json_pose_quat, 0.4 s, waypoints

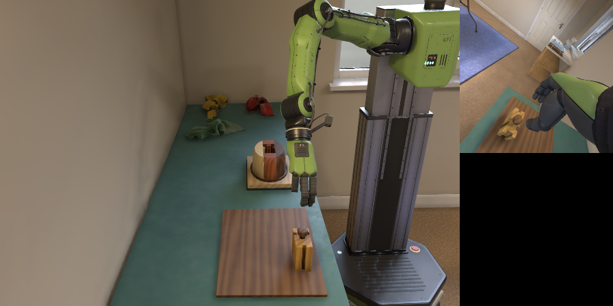R 562 -503 1007, -1 -1 -100, 100 -5 -1, 46, tips 15 16 125, 24 77 125, 6 78 125, -10 40 66. Base. Camera 1395 -683 1547, -90 -1 -44, 1 100 -4
{"arm": {"position": [0.562, -0.503, 1.007], "rotation": [0.001, 0.726, 0.688, -0.006], "gripper": 0.046, "thumb": [0.015, 0.016, 0.125], "index": [0.024, 0.077, 0.125], "middle": [0.006, 0.078, 0.125], "ring": [-0.010, 0.040, 0.066]}, "base": [0.000, 0.000, 0.000]}

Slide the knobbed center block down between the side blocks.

{"arm": {"position": [0.563, -0.504, 0.914], "rotation": [0.001, 0.724, 0.690, -0.001], "thumb": [0.015, 0.016, 0.124], "middle": [0.007, 0.078, 0.125], "ring": [-0.010, 0.040, 0.067]}}
